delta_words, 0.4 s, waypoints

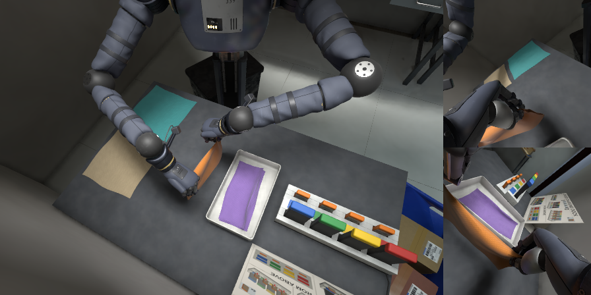R -155 765 261, -8 99 -15, 89 0 -45, 0, tips 16 38 125, 26 50 126, 4 47 126, -10 43 56, -22 42 51. L -64 740 443, 0 100 -1, 89 0 -46, 0, tips 15 -39 123, 24 -50 126, 5 -49 125, -10 -43 56, -22 -42 51. Base. Camera 891, -5 88 48, 100 6 0

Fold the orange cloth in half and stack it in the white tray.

R right 24 down 21 near 16 tipnear 2 tipleft 1t501520493i495490496m501491495r500500500l500500500 L right 28 down 24 near 19 tipaway 0t502483493i497510496m500508495r500500500l501500501 B500500500
